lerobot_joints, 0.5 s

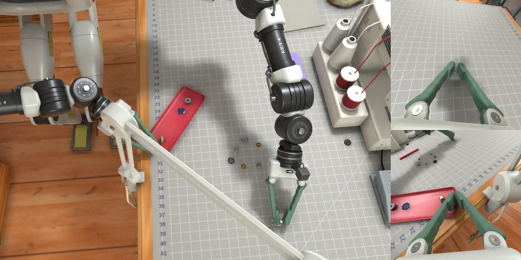R joints 101 -15 -106 87 -14 -52 -87, 459 347 24, 47 70 -54, 83 -56 0, 2. L joints 76 77 -60 73 -18 11 -104, 700 685 28, 79 -14 -60, -17 -99 0, 6. Torso joints 306. Camera 883 439 979, -44 4 -90, 8 100 0
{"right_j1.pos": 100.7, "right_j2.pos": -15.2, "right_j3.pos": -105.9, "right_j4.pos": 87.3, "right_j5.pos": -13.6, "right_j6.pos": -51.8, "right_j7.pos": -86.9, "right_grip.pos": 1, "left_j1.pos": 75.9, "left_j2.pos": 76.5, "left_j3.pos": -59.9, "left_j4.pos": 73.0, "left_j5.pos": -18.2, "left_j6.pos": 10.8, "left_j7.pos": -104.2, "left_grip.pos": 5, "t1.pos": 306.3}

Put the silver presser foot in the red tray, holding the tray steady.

{"right_j1.pos": 100.6, "right_j2.pos": -15.3, "right_j3.pos": -106.0, "right_j4.pos": 87.1, "right_j5.pos": -13.7, "right_j6.pos": -51.9, "right_j7.pos": -86.9, "right_grip.pos": 0, "left_j1.pos": 76.6, "left_j2.pos": 80.4, "left_j3.pos": -58.6, "left_j4.pos": 78.4, "left_j5.pos": -20.3, "left_j6.pos": 10.1, "left_j7.pos": -102.5, "left_grip.pos": 0, "t1.pos": 306.2}
